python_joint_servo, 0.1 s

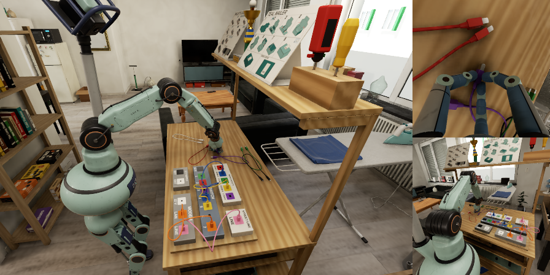R joints -16 56 83 50 25 -29, 605 261 842, 22 42 -88, 97 -4 23, 11, tips 0 -17 145, 9 5 144, -12 7 145. Torso joints 316. Base. Camera 351 -819 1580, 14 85 -50, 99 -16 0
arm.servo_j([-0.271, 0.972, 1.451, 0.871, 0.437, -0.509])
arm.gripper.move(0.011)
arm.move_thumb(0.000, -0.017, 0.145)
arm.move_index(0.009, 0.005, 0.144)
arm.move_middle(-0.012, 0.007, 0.145)
torso.move(0.316)
base.move(0.000, 0.000, 0.000)

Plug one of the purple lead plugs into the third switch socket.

arm.servo_j([-0.271, 0.983, 1.447, 0.881, 0.433, -0.520])
arm.gripper.move(0.000)
arm.move_thumb(0.000, -0.009, 0.141)
arm.move_index(0.008, 0.001, 0.143)
arm.move_middle(-0.008, 0.000, 0.141)
